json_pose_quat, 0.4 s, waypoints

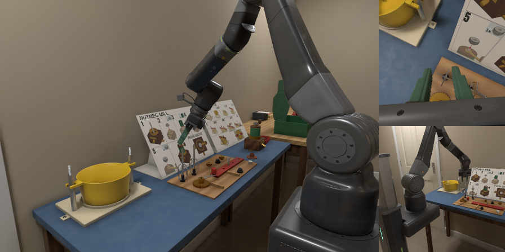R 597 -96 188, 43 26 -87, 52 -85 0, 30. Base. Camera 33 582 434, 60 -77 -21, -79 -61 0
{"arm": {"position": [0.597, -0.096, 0.188], "rotation": [0.070, -0.930, -0.260, -0.250], "gripper": 0.030}, "base": [0.000, 0.000, 0.000]}

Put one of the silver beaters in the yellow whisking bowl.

{"arm": {"position": [0.597, -0.103, 0.181], "rotation": [0.067, -0.932, -0.253, -0.250]}}
